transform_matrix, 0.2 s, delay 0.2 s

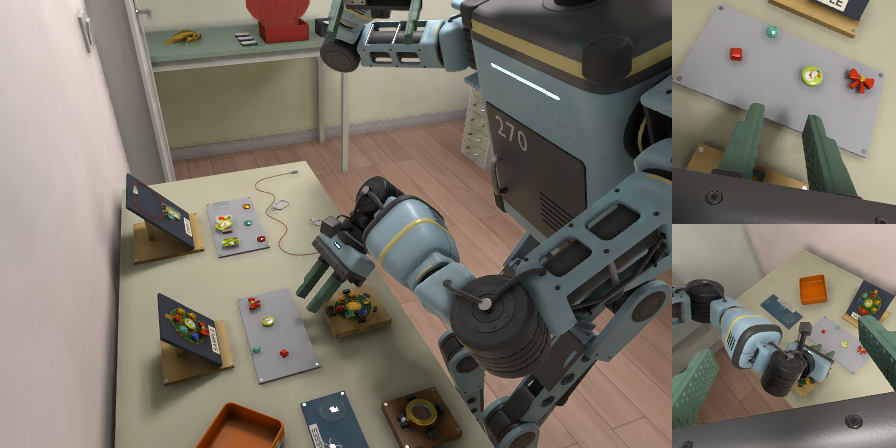R 350 -124 1253, 43 73 -53, 85 -52 -2, 110. L 493 7 852, 67 15 -72, 22 -97 1, 31. Camera 625 614 1429, -24 -79 -56, -96 29 0
right matrix: 0.292 0.852 0.435 0.350 0.439 -0.523 0.730 -0.124 0.850 -0.022 -0.527 1.253; gripper: 0.110
left matrix: 0.704 0.225 0.674 0.493 0.169 -0.974 0.149 0.007 0.690 0.009 -0.724 0.852; gripper: 0.031

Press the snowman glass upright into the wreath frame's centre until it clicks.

right matrix: 0.291 0.852 0.434 0.350 0.439 -0.522 0.731 -0.124 0.850 -0.022 -0.527 1.253
left matrix: 0.693 0.391 0.605 0.557 0.304 -0.920 0.247 0.000 0.654 0.013 -0.757 0.843
